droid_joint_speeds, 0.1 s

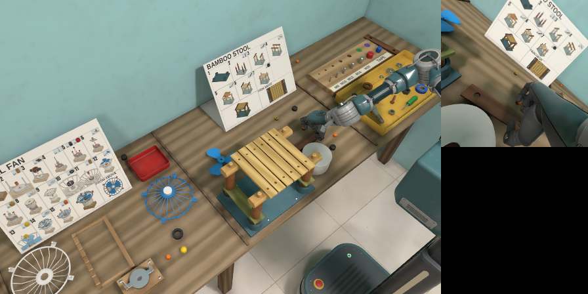R joints 82 41 -111 115 33 -67 93, 514 -76 48, 0 0 -100, 100 0 0, 26, tips 17 19 106, 17 76 108, 6 43 74, -10 40 66, -22 39 60. Torso joints 705. Base. Camera 17 800 1181, 47 -38 -80, -62 -78 0

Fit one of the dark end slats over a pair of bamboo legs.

[-0.07, -0.02, -0.01, -0.06, -0.07, 0.04, 0.02, 0.73, 0.000, 0.000, 0.000, 0.000, 0.000, 0.000, 0.000, 0.000, 0.000, 0.000, 0.000, 0.000, 0.000, 0.000, 0.000, -0.001, 0.000, 0.000, 0.00]
